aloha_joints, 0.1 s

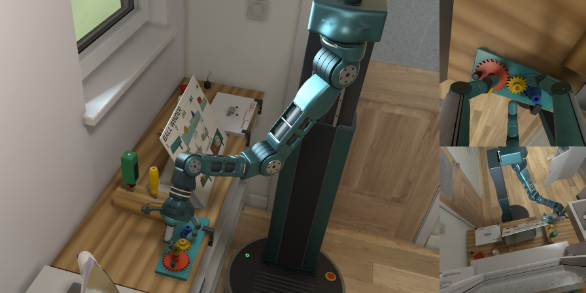R joints 50 28 81 26 -78 139, 438 -356 872, 0 -1 -100, -99 12 0, 56, tips 0 -37 153, 31 18 153, -31 18 153. Torso joints 704. Base. Camera 1326 -43 1927, -78 -18 -60, -27 96 6
[0.873, 0.486, 1.411, 0.456, -1.366, 2.420, 0.38, 0.000, -0.037, 0.153, 0.031, 0.018, 0.153, -0.031, 0.018, 0.153, 0.704, 0.000, 0.000, 0.000]

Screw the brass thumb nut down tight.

[0.866, 0.444, 1.480, 0.487, -1.423, 2.385, 0.37, 0.000, -0.035, 0.153, 0.030, 0.017, 0.153, -0.031, 0.018, 0.153, 0.704, 0.000, 0.000, 0.000]
